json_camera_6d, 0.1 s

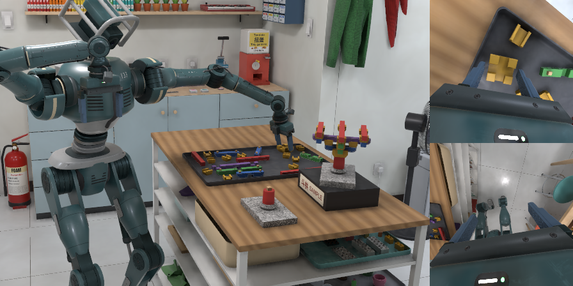R -343 -83 1643, -2 96 29, -76 18 -62, 110. L 315 13 2438, 20 88 43, 57 25 -78, 69. Base. Camera 1551, 2 -96 -29
{"right": {"position": [-0.343, -0.083, 1.643], "rotation": [0.648, 0.234, -0.725, -0.761, 0.175, -0.624], "gripper": 0.110}, "left": {"position": [0.315, 0.013, 2.438], "rotation": [0.797, -0.399, 0.454, 0.571, 0.252, -0.782], "gripper": 0.069}, "base": [0.000, 0.000, 0.000]}

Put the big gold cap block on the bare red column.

{"right": {"position": [-0.343, -0.083, 1.643], "rotation": [0.648, 0.234, -0.725, -0.762, 0.175, -0.624], "gripper": 0.110}, "left": {"position": [0.315, 0.021, 2.441], "rotation": [0.797, -0.398, 0.454, 0.571, 0.251, -0.782], "gripper": 0.069}, "base": [0.000, 0.000, 0.000]}
